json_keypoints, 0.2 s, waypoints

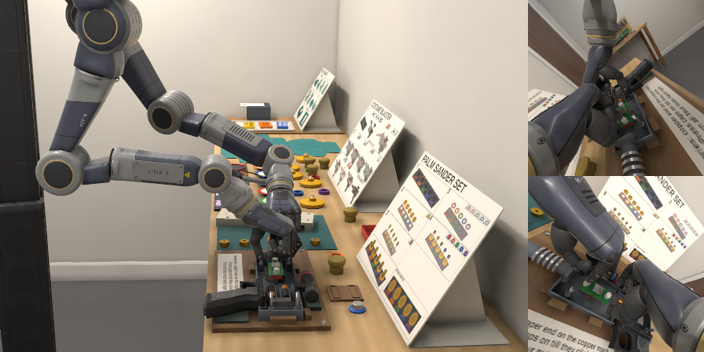R 400 -279 58, 8 -2 -100, 96 -27 8, 7, tips 17 31 106, 18 63 108, 6 43 74, -10 40 66, -21 39 60. L 416 -220 60, -10 -36 -93, 25 89 -37, 0, tips 21 -44 80, 17 -48 124, 6 -44 74, -10 -40 66, -22 -39 59. Base. Camera -38 -1517 614, 30 91 -27, 95 -31 1
{"right": {"points": [391.0, -276.2, 177.2, 387.0, -275.0, 56.5, 413.2, -282.3, 58.6], "thumb": [17.4, 30.8, 106.1], "index": [17.7, 62.8, 108.0], "middle": [6.3, 43.4, 74.4], "ring": [-9.8, 40.0, 65.9], "little": [-21.0, 38.8, 59.6]}, "left": {"points": [427.3, -176.4, 171.5, 418.1, -210.6, 56.4, 413.0, -228.5, 63.9], "thumb": [21.3, -44.4, 80.2], "index": [17.2, -47.9, 124.4], "middle": [6.0, -43.7, 74.4], "ring": [-9.8, -40.1, 65.9], "little": [-22.4, -38.6, 59.5]}, "base": [0.0, 0.0, 0.000]}

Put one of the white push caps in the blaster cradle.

{"right": {"points": [391.3, -275.5, 164.4, 387.3, -274.3, 43.7, 413.4, -281.6, 45.9], "thumb": [17.4, 30.6, 106.2], "index": [18.0, 62.8, 108.4], "middle": [6.2, 43.6, 74.8], "ring": [-10.7, 40.1, 66.0], "little": [-20.6, 38.8, 59.7]}, "left": {"points": [427.5, -177.0, 163.6, 418.3, -211.3, 48.5, 413.2, -229.1, 56.0], "thumb": [20.9, -44.3, 80.8], "index": [17.2, -48.3, 124.6], "middle": [6.2, -43.7, 74.5], "ring": [-9.8, -40.1, 65.8], "little": [-22.4, -38.7, 59.7]}, "base": [-0.1, 0.0, 0.000]}
